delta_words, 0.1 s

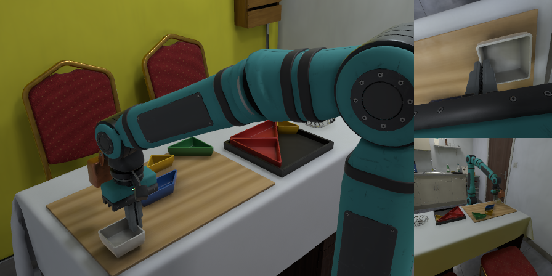R -186 618 793, 0 100 0, -76 0 -65, 3. Camera 672, -2 46 89, 100 4 0

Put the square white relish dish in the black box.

R right 12 up 42 away 12 cw 1 close 3
